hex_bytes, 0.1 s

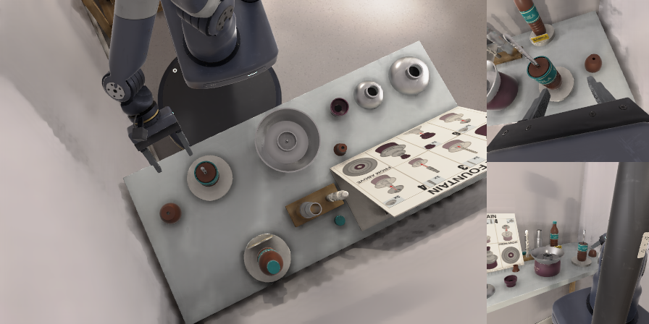R -170 886 147, 36 69 -63, -87 0 -49, 76. Camera 1871, 0 99 15, 100 0 0

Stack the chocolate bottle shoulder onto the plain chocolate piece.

8098DB8A48037D380A4F9
